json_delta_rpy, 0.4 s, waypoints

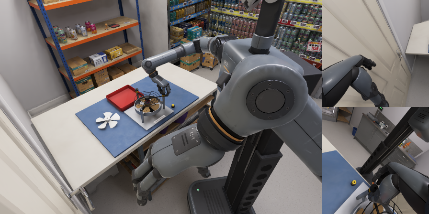R 346 -457 164, -1 1 -100, -74 67 1, 31, tips 17 23 123, 26 70 124, 6 70 125, -13 40 66. L 429 416 615, 0 0 -100, -100 0 0, 96, tips 17 13 122, 29 -106 123, 6 -107 125, -18 -107 121. Base. Camera 459 601 946, -6 -76 -65, -99 13 -5

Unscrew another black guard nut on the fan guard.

{"right": {"position": {"x": 1.3, "y": 1.1, "z": -0.2}, "rotation": {"roll": -0.1, "pitch": 0.0, "yaw": -24.7}, "grip": 0.32, "thumb": {"thumb_x": 0.0, "thumb_y": 0.4, "thumb_z": 0.0}, "index": {"index_x": 0.1, "index_y": 0.1, "index_z": 0.0}, "middle": {"middle_x": 0.0, "middle_y": -0.7, "middle_z": 0.0}, "ring": {"ring_x": -0.1, "ring_y": 0.0, "ring_z": 0.4}}, "left": {"position": {"x": 0.1, "y": 0.2, "z": -0.2}}}
